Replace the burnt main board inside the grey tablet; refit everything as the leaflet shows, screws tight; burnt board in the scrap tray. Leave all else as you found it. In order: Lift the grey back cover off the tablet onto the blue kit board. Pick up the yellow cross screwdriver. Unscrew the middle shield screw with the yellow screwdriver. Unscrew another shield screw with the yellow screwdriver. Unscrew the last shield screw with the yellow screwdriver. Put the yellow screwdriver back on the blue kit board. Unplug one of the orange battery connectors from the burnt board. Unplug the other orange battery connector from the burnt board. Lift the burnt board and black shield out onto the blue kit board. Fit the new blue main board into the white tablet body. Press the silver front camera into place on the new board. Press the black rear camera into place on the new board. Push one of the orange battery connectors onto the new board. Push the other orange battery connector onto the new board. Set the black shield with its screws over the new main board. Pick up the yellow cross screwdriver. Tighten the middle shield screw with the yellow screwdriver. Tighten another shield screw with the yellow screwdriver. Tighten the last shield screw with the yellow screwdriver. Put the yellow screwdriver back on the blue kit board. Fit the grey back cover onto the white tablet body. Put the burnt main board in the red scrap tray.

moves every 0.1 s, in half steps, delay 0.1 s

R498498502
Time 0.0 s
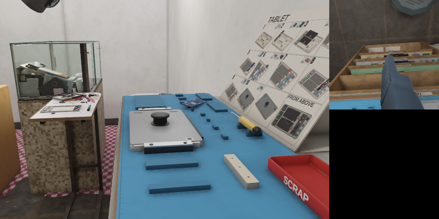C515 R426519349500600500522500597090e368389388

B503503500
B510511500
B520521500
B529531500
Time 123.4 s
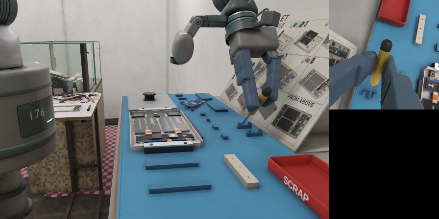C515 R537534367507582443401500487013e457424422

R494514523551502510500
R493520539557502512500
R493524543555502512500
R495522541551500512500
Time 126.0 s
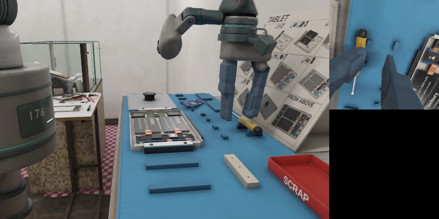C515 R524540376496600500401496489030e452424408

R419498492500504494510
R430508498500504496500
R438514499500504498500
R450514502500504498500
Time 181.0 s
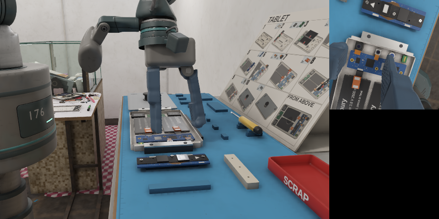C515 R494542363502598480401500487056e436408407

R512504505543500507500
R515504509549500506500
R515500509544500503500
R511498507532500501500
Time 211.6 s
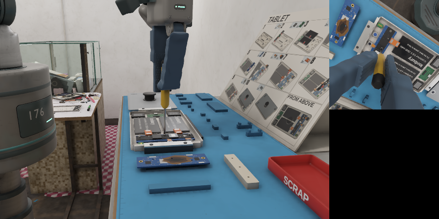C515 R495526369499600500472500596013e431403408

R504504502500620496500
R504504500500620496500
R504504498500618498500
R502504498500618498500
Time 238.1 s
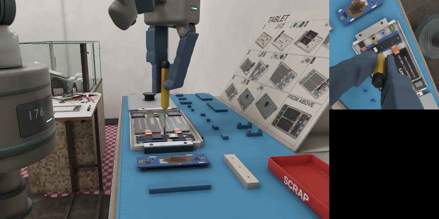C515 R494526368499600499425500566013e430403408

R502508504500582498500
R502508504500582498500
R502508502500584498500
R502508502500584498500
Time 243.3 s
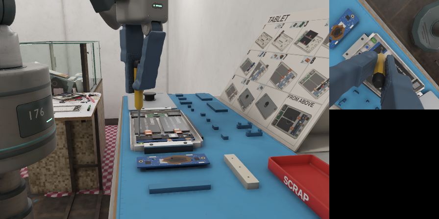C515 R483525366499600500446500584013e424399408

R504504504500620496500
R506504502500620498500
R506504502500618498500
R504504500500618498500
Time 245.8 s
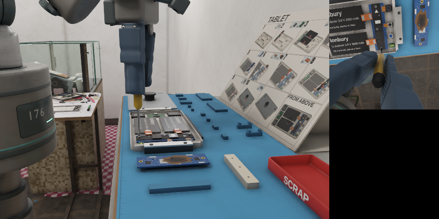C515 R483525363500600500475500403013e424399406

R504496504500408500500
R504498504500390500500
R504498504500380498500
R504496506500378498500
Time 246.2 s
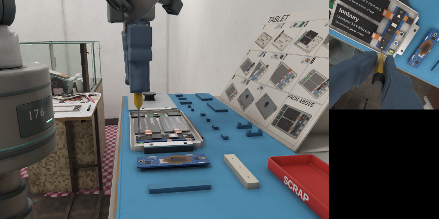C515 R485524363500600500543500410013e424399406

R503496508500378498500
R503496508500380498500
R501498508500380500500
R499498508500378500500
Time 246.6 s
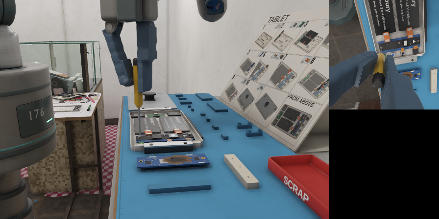C515 R486524364501600500597499476013e424399407

R497498510500378500500
R495496510500378500500
R495496508500378500500
R494496506502378500500
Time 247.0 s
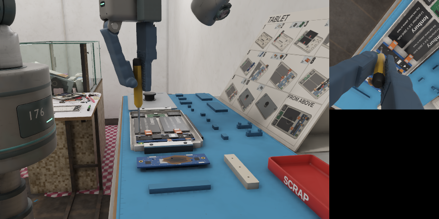C515 R485524366500600500579500561013e424399408

R492498505502378500500
R492498505500376500500
R492498503498376500500
R492498503498378500500
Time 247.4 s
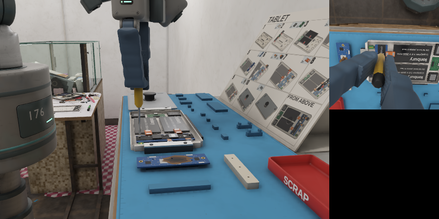C515 R484524366501600500501500600013e424398408

R492498501500378502500
R492496499500378502500
R494498496500378502500
R494502496498386500500
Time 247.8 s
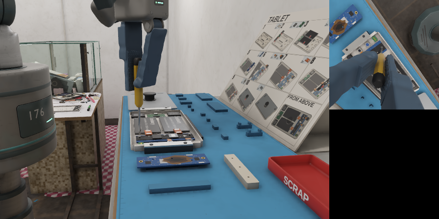C515 R483524366500600501423500564013e423398408

R496508498498428500500
R498510502498480500500
R500506506500544500500
R501504508500592500500
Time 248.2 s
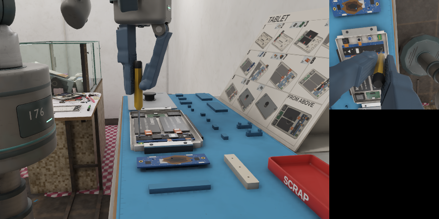C515 R482526365500600500405500530013e424398407

R503504508500614500500
R502504506502620498500
R504504506502620498500
R504504504500620498500
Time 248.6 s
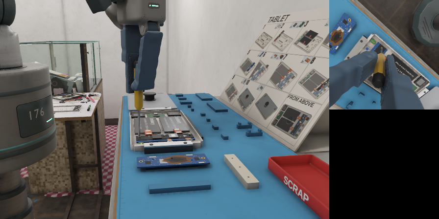C515 R483526366500600500457500590013e424399408

R504504504500620498500
R504504502500620498500
R504504500500620498500
R504504500500620498500
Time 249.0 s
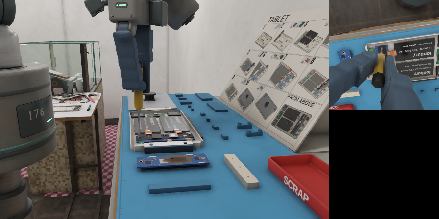C515 R485526366499600500540500592013e425399407

R504504498498620498500
R502504498498620498500
R502504496498620498500
R500504496500622498500
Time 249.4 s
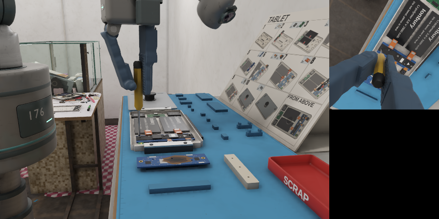C515 R485526365499600500596501529013e426400407

R498504496500622498500
R496504496498620498500
R496504498498620500500
R496504498498620500500
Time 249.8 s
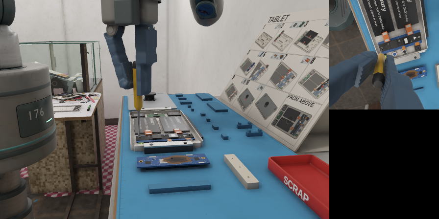C515 R485526364500600500584500446012e425400406

R494504498498620500500
R492504501498620498500
R492504501500622498500
R492504503500614500500
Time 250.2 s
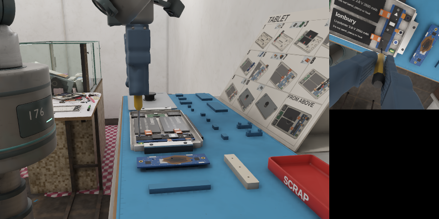C515 R484526363500600500513500401012e425400406

R496504502500572500500
R498504504498528500500
hold
hold
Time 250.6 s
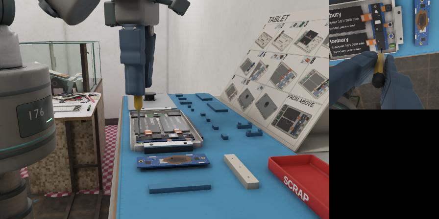C515 R483526363500600500471500404013e424400406

R498496502
R498490502500496500500
R500488502500470500500
R502490502500438500500
R504496504500408500500
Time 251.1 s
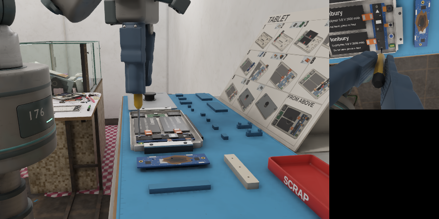C515 R484525363500600500479500402013e424399406

R504498504500388500500
R504498504500380498500
R504496506500378498500
R503496508500378498500
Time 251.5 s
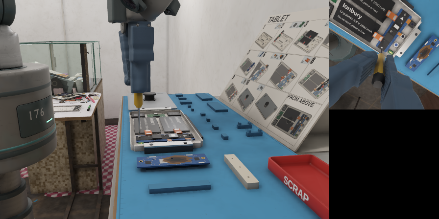C515 R485525363500600500552500415013e425399406

R501496508500378498500
R499498508500378500500
R499498508500378500500
R499498510500378500500
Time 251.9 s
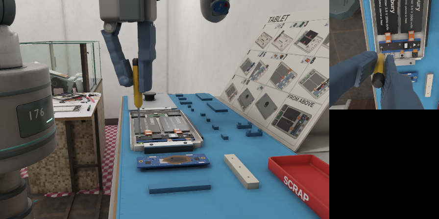C515 R485524364500600500599500488013e425399407

R497496508500378500500
R495496508500378500500
R494496506502378500500
R492498507502378500500
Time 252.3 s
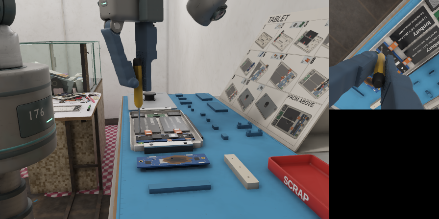C515 R485524366500600500572500570013e424399408

R492498505500378500500
R490498503498378500500
R490496501498378502500
R492498501500378502500
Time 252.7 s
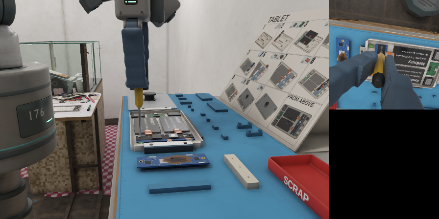C515 R484524366501600500502500600013e423398408

R494498498500376502500
R494500496500376500500
R494502496500386500500
R496506498498428500500
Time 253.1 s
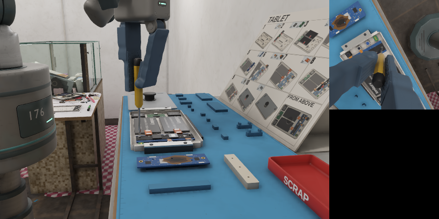C515 R483525365500600501416500554013e423398407

R498508502498480500500
R500506506498544500500
R501504508500592500500
R503504508500616500500
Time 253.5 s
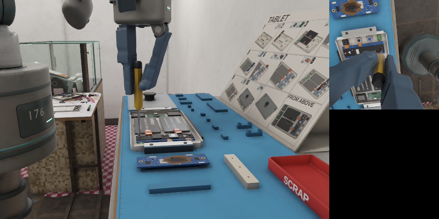C515 R482526365500600499407500537013e424398407

R504504506502620498500
R504504506502620498500
R504504504500620498500
R504504504500620498500
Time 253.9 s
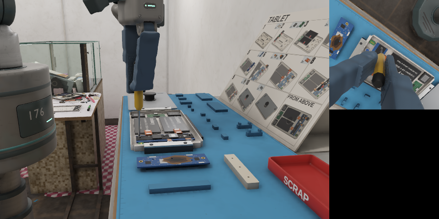C515 R483526366499600500466500594013e424399407

R504504502500620498500
R504504500500620498500
R504504500500620498500
R504504498498620498500
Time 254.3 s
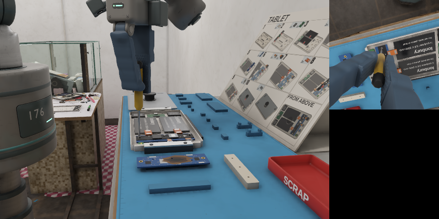C515 R485526366499600500550500587013e425399407

R502504498498620498500
R502504496498620498500
R500504496498622498500
R498504496498622498500
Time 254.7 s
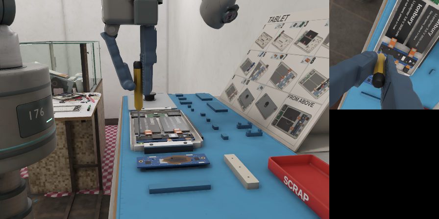C515 R485526365499600500598501518012e426400407

R496504496498620498500
R496504496498620498500
R494504496498620500500
R494504498500620500500
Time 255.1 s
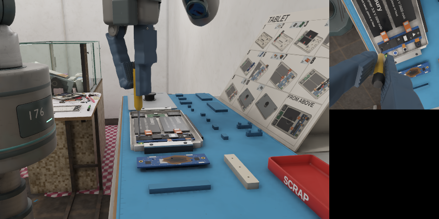C515 R485526364500600500578500437012e425400406

R492504501498620500500
R492504503498622500500
R492504503498614500500
R494504502500572500500
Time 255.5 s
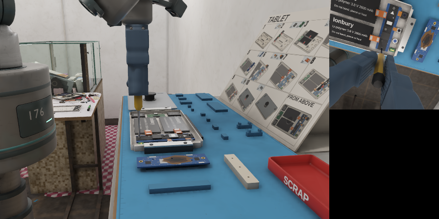C515 R484526363500600500502500400012e425400406

R496504502500528500500
R498504502
hold
hold
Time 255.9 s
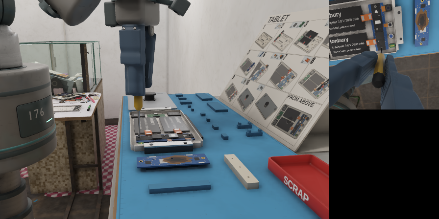C515 R483526363500600500471500404013e424400406

R498496502
R498490502500496500500
R500488502500470500500
R502490502500438498500
R504496504500408498500
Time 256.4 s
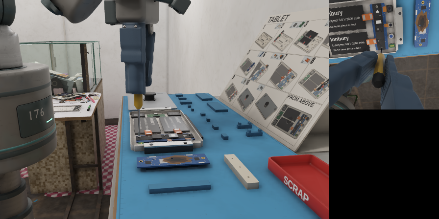C515 R484525363500600500479500402013e424399406

R504498504500388498500
R504498506498380500500
R504496506498378498500
R503496508500378498500
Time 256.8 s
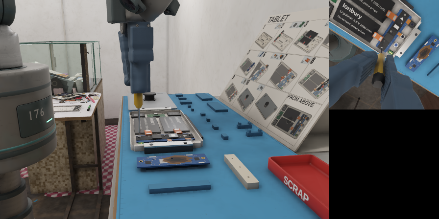C515 R485525363500600500553500415013e425399406

R501496508500378500500
R501496508500378500500
R499498510500378500500
R497498510502378500500
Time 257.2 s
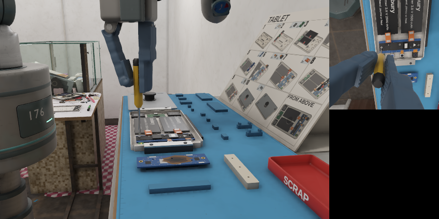C515 R486524364500600500599500488013e425399407

R495498508500378500500
R494496506500378500500
R494496506500378500500
R494496506502378500500
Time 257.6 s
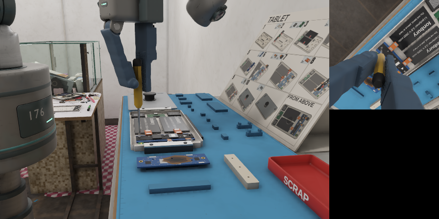C515 R485525366500600500572500570013e424399408

R492498505502378500500
R490498503500378500500
R490498501498378500500
R492498501498378502500
